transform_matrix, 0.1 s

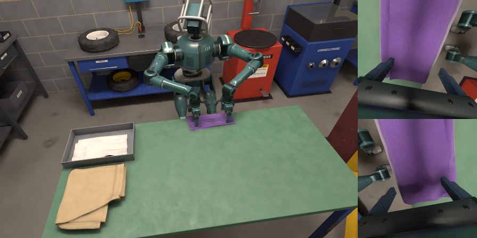R 506 -114 836, -3 1 -100, 100 -4 -3, 109. L 513 85 837, -4 0 -100, -100 4 4, 108. Base. Camera 1525 -348 1823, -72 9 -69, 17 98 -5
right matrix: 0.038 0.999 -0.027 0.506 0.999 -0.038 0.009 -0.114 0.008 -0.027 -1.000 0.836; gripper: 0.109
left matrix: -0.038 -0.998 -0.040 0.513 -0.999 0.038 0.002 0.085 0.000 0.040 -0.999 0.837; gripper: 0.108
base: 0.000 0.000 0.000

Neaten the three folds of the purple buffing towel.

right matrix: 0.039 0.996 -0.074 0.511 0.999 -0.038 0.011 -0.115 0.008 -0.075 -0.997 0.832
left matrix: -0.038 -0.996 -0.079 0.518 -0.999 0.037 0.006 0.084 -0.003 0.079 -0.997 0.833; gripper: 0.109
